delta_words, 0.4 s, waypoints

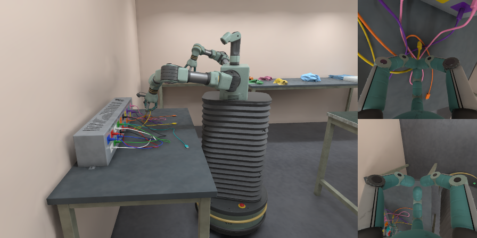R 77 219 1997, -31 93 21, 77 38 -52, 13, tips 0 -14 132, 12 7 132, -13 8 133. L -220 404 1494, -30 91 28, -67 -41 62, 0, tips 0 5 133, 7 -3 133, -6 -4 133. Base. Camera 487, 0 30 95, 100 2 0

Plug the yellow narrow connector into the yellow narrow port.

R right 0 tipaway 0 close 1t500500499i500500500m500500500 L left 2 up 37 away 49 tipaway 1 cw 7 tipleft 1 open 22t500481482i474514472m525515472 B500500500
